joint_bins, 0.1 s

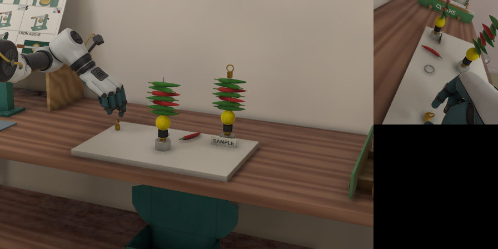R joints 48 -9 37 -47 -85 117, 627 -250 890, 27 -5 -96, -19 -98 0, 13, tips 15 27 124, 15 66 125, 6 44 74, -10 40 66, -21 39 59. Torso joints 401. Base. Camera -836 -1057 1380, 88 36 -30, 38 -92 2

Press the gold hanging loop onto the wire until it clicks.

129 129 122 128 132 131 34 128 128 128 128 128 128 128 128 128 128 128 128 128 128 128 128 128 128 128
